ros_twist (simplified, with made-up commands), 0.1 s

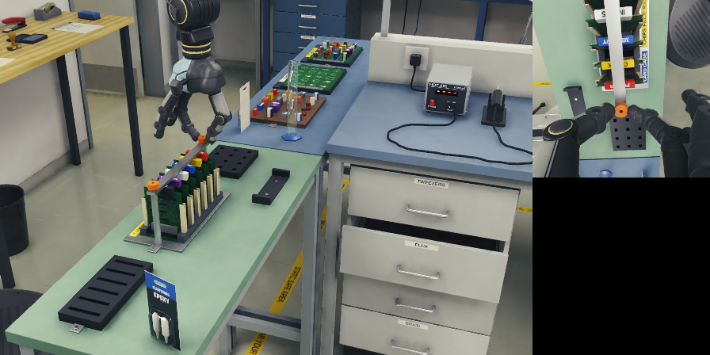R 597 -188 899, 1 -1 -100, -67 74 -2, 17, tips 0 -21 176, 30 96 176, 0 19 178, -30 108 170. Camera 258 -1472 1470, 32 83 -46, 93 -36 0

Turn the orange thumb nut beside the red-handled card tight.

twist: {linear: {x: 0.000, y: 0.000, z: 0.000}, angular: {x: 0.00, y: -0.01, z: -0.07}}
gripper: {position: 0.018}
thumb: {thumb_x: 0.000, thumb_y: 0.000, thumb_z: 0.000}
index: {index_x: 0.000, index_y: 0.000, index_z: 0.000}
middle: {middle_x: 0.000, middle_y: 0.000, middle_z: 0.000}
ring: {ring_x: 0.000, ring_y: 0.000, ring_z: 0.000}
